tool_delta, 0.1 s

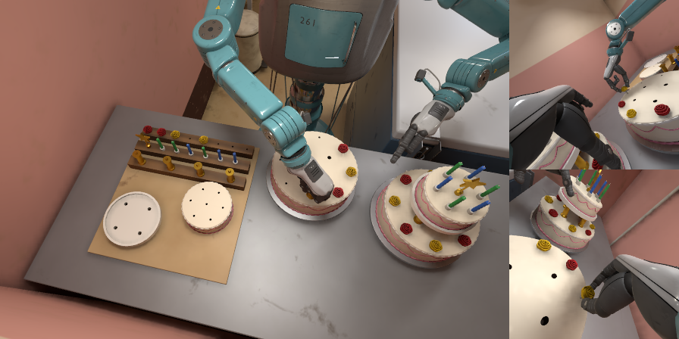R 139 701 289, 0 100 0, 71 0 -70, 11, tips 15 28 124, 15 64 125, 7 45 64. L 354 649 384, -35 88 -32, 52 47 72, 71, tips 15 12 123, 15 -104 124, 6 -44 75. Base. Camera 842, 0 89 45, 100 0 0

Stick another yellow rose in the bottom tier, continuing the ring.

R500500513500500500489t502513496i502488497m500500500 L500500500500500500501t500500500i500498500m500500500 B500500500
